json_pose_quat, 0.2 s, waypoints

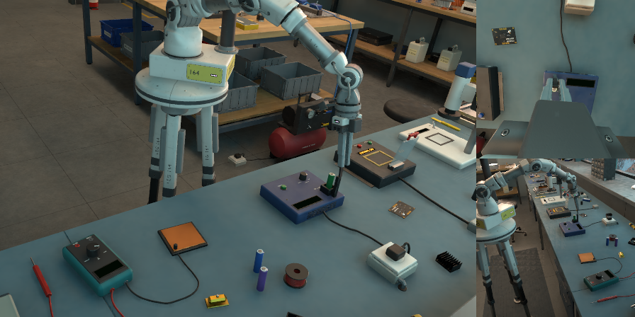R 390 572 165, 15 15 -98, 70 -71 0, 12. Camera 1533 359 783, -86 -7 -50, -14 98 11
{"arm": {"position": [0.390, 0.572, 0.165], "rotation": [0.039, -0.919, -0.379, -0.096], "gripper": 0.012}}

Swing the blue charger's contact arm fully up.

{"arm": {"position": [0.396, 0.580, 0.161], "gripper": 0.028}}
